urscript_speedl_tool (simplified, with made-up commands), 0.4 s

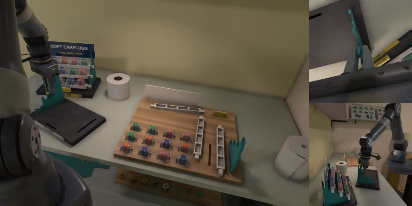R -402 478 744, 0 100 0, -85 0 53, 13. Base. Camera 1320, 3 58 82, 100 -5 0

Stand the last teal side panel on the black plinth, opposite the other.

speedl(in_tool([0.000, 0.001, -0.079, 0.00, 0.00, 0.00]), a=5)
rq_move(226)
set_base([0.000, 0.000, 0.000])
